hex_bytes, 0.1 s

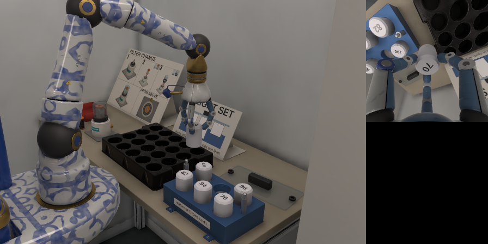R 46 479 1102, 0 100 1, 30 0 95, 44, tips 0 -30 146, 27 15 146, -25 15 146. Base. Camera 673, 1 39 92, 100 -2 0

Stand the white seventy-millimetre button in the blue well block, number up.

73173780480A809734CB0800800800800800800800800800800800800
